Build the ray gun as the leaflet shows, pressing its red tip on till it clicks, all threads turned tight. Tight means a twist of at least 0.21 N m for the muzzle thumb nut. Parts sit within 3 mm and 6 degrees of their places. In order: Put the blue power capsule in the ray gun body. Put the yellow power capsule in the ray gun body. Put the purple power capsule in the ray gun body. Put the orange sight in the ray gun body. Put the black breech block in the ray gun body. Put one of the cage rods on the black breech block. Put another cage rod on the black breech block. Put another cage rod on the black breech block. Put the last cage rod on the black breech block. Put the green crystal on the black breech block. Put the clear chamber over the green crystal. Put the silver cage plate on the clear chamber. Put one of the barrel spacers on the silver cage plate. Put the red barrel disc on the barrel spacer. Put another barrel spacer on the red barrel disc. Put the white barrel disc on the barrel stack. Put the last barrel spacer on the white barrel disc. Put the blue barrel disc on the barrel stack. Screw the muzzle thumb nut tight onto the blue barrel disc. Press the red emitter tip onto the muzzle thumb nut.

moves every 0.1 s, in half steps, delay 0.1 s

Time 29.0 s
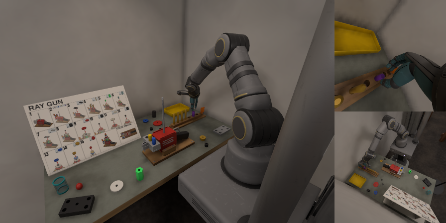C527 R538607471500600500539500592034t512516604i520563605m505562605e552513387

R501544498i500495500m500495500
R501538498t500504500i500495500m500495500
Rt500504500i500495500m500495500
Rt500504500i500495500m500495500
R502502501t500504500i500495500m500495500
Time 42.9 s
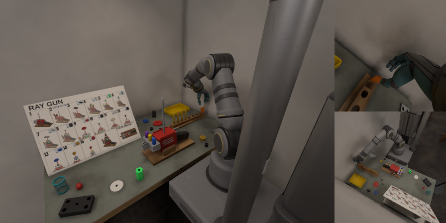C527 R554602482505600504584494555032t513517604i520562605m505562605e545529392

R500528500t500504500i500497500m500496500
R501552498t500505500i500496500m500495500
R501568498499500497500i500496500m500495500
R501566498t500504500i500496500m500494500
R500552500t500504500i500496500m500495500
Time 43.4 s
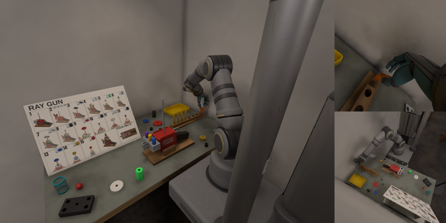C527 R554610482506600504584493554024t513521604i520558605m505557605e545530393

R500540500i500496500m500494500
R502522501t500503500i500496500m500494499
Rt500504500i500496500m500494500
Ri500496500m500495500
Rt500504500i500496500m500495500
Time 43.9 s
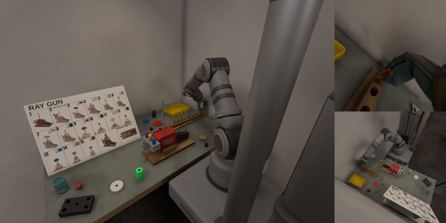C527 R554616482506600503584493555012t513526604i520552605m505548605e543533396

Rt500504500i500496500m500495500
Rt500504500i500495500m500495500
R500496500t499500500i500495500m500500499
R500492500i500495500m500500499
R500486500t500502499m500497499
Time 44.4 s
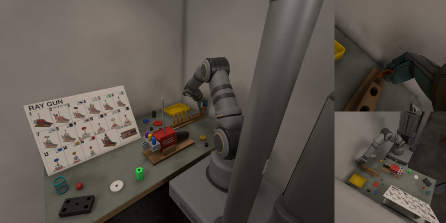C527 R554616482506600503583493555005t513528605i520546605m505545606e543533396

R500480500t500507498i499499499m500495499
R500478500t501511497i499498498m500494498
R499478502t501513496i499497498m499494497
R499484502
Rm499494497
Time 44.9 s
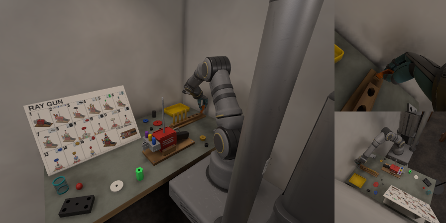C527 R554612482506600503583493555002t513530604i520545605m506544606e544531395

R500496500
hold
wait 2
R500494500
R500486500
R500470500
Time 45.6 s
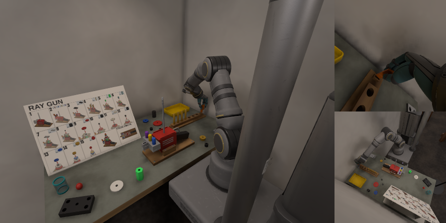C527 R554611482506600503584493555002t513530604i520545605m505544606e544531394

R498454499500498500500
R491436496500490500500
R482422490500480500500
R461420479500458500500
R442428467500436500500
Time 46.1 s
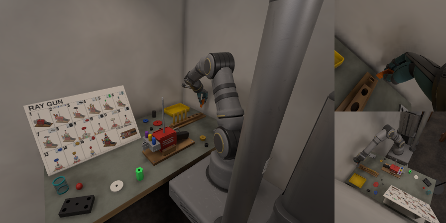C527 R553601481506600504580493560002t513530604i520545605m505544606e545528390

R423446456500414500500
R412464447500400500500
R406476440498390499500
R406482436498388499500
R411482438500390500500
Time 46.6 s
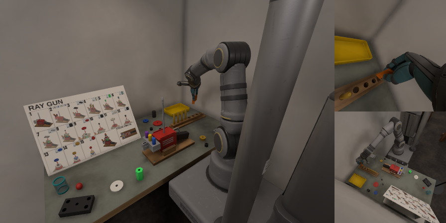C527 R537591471503600506531494595002t513530604i520545605m505544606e548519374

R418484441500398500500
R426484445502402501500
R428484444500404500500
R427484441501400503500
R423482435499394502500
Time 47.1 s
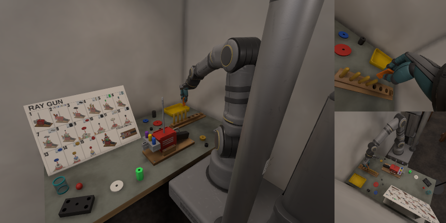C527 R521588459500600506462494592002t513530604i520545605m505544606e550516362

R419482429500386504500
R419480424500382504500
R421480421498380504500
R422480417498380504500
R426482414497380501500
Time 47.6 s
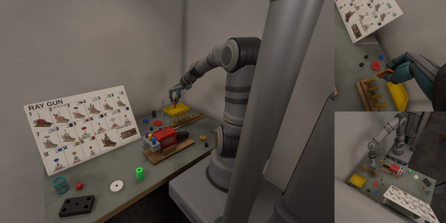C527 R506585444495600504408494540002t513530604i520545605m505544606e550516362

R429482411497380501500
R432482408497380501500e499514554
R438482406497380501500
R440482405497380501500
R444482402497380501500
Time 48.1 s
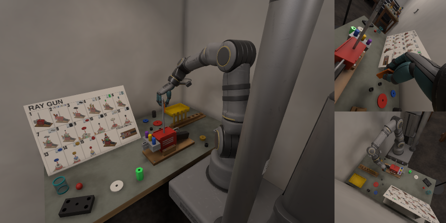C527 R492582426494600499409494460002t513530604i520545605m505544606e550517370

R445482400497380501500
R448482397498382499500
R451482395498382499500
R454482394500382500500
R457484391498382499500
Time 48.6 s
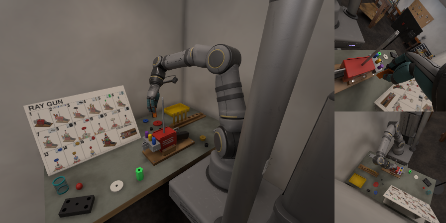C527 R481578406497600494468493406002t513530604i520545605m505544606e545521380

R458492389500382500500
R462510390500388500500
R470548407500404500500
R478580428498428499500
R488586456498456499500
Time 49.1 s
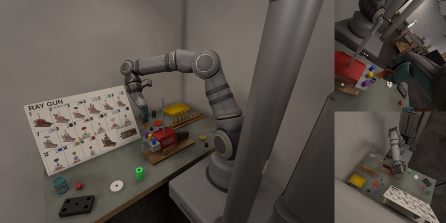C527 R474580385502600494542494409002t513530604i520545605m505544606e533526383

R495572476
R499542491499490502500
hold
hold
R501500503
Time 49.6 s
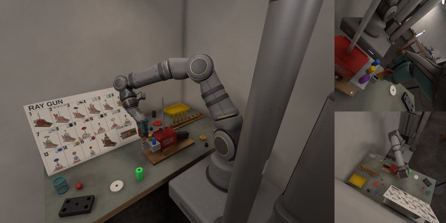C527 R472592380503600493555493417002t513530604i520545605m505544606e528529386

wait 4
R504500502
hold
hold
R501498503
hold
hold
hold
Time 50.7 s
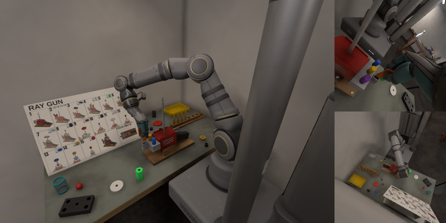C527 R473592380503600493555493417002t513530604i520545605m505544606e528529386

R503500499501494503500
R503504499500482504500
R503506497499478506500
R501510498
R500512500
R500514500
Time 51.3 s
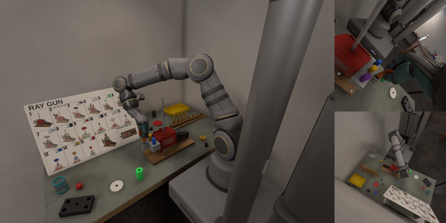C527 R473593380501600493563494422002t513530604i520545605m505544606e528529386

R502514501
R502514501
R502514501
R501514503
R501514503
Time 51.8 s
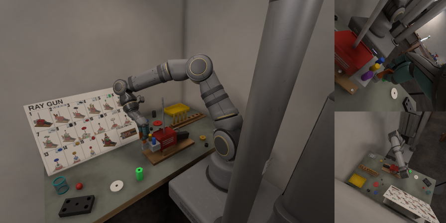C527 R473596380500600493563495423002t513530604i520545605m505544606e528530386

R501514503
R502512501
hold
hold
hold
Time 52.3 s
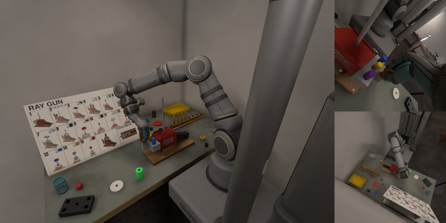C527 R473598380500600493563494423002t513530604i520545605m505544606e527531387

Rt501507498i499497499m499495498
R499502502500498500500t500502500i500499500m500499500
Rt500499500i500501500m500501500
R499498502500500500500t500499500i500502500m500502500
R500482500t500498500i500502500m500502500
R502458501500504500500t500498500i500503500m500503500
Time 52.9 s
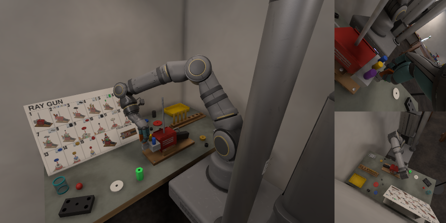C527 R473598380501600493564495423005t513528605i520546605m505545606e527531387

R502422501500514500500t500494500i500507500m500508500
R502394501500532500500i500508500m500510499
R502382501500558500500t500497500
R502384501500584500500
R502390501500600500500
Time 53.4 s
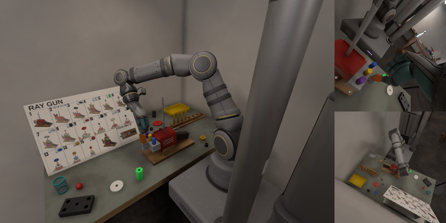C527 R473584380499600494552495415019t513523605i520554605m505554605e531526383

R502392501498608499500
R502394501497608501500
R502396501497608501500
R500398500499608502500
R500404500500602500500
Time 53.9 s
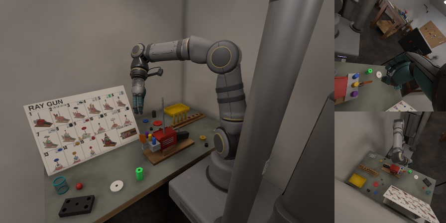C527 R473562380495600496484495401020t513523605i520555605m505556605e543517367

R500420500500584500500
R502440501498562499500
R502464501497538501500
hold
hold
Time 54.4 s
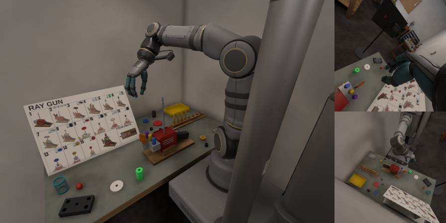C527 R473547380494600499434495425020t513523605i520555605m505556605e546515349

hold
hold
B496498500
B484494500
B470489500
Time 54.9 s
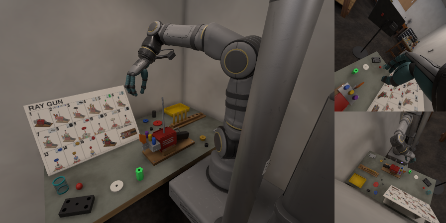C527 R473547380493600498432494427020t513523605i520555605m505556605e547515348

B460486501
B460486501
B470489500
hold
hold
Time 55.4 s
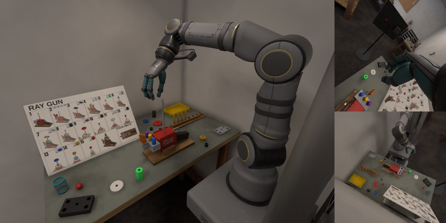C527 R490546369493600499432494427020t513523605i520555605m505556605e562515338

hold
hold
R503498499
hold
hold
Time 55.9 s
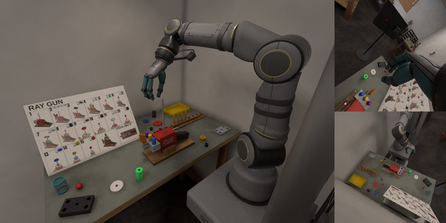C527 R489546370493600498432494427020t513523605i520555605m505556605e562515338

hold
R497502501500502500500
R479514504498516499500t500494500i500506500m500505500
R455532505497532497500t500488500i500512500m500511500
R422556504495554496500t500483500i500516500m500516500
R398574500494572493500t500481500i500518500m500518500
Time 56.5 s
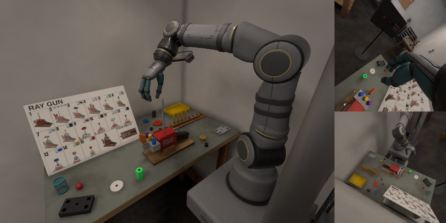C527 R486548370494600498427494432029t513519605i520560605m505560605e562515338

R379592492492590494500t500484500i500516500m500516500
R374602485490600493500
R380602475489602495500
R390596468490596498500
R400588460490590502500
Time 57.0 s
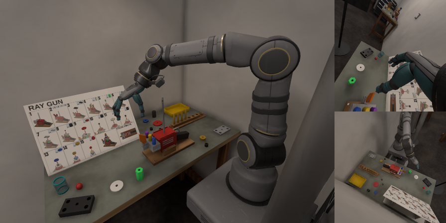C527 R464566368499600495401498483070t513498605i520581605m505581605e560515344

R406582451490586504500e448514545
R411580445491582507500
R415584438491584507500
R419590429491588507500
R421596419492594509500
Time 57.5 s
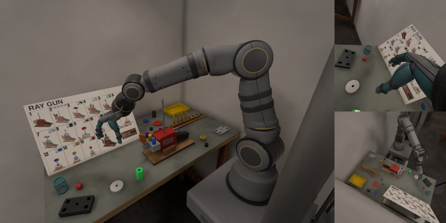C527 R446584359495599489409500542071t513498605i520581605m505581605e550518353

R423600404493600510500
R426604393495604513500
R434604383495604513500
R446600388496594514500
R466588412498568510500
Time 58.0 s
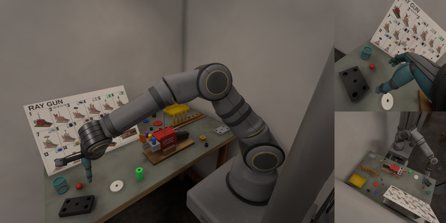C527 R430603340483598491455501589071t513498605i520581605m505581605e524532345

R482570445499542506500
R494544473
R499522491499508502500
R501506498
hold
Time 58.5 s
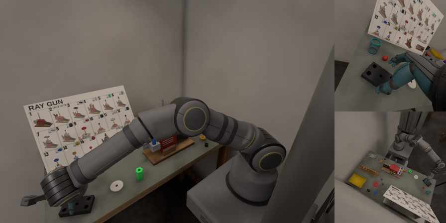C527 R425617328476597497485500599071t513498605i520581605m505581605e512547334

R501498503500500500500
Ri500499500m500499500
R499510502t500504500i500495500m500495500
R499528502
R497536501i500495500m500495500
R499536502t500503500i500495500m500495500
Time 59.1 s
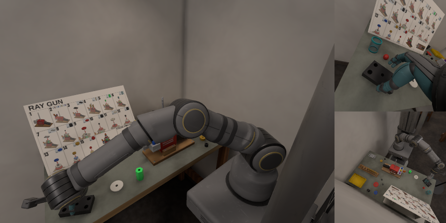C527 R425619328476597497486500599064t513501605i520577605m505577605e511547334

R499524502t500503500i500495500m500495500
Rt500503500i500495500m500495500
Rt500503500i500495500m500495500
Rt500503500i500495500m500495500
Rt500503500i500495500m500495500
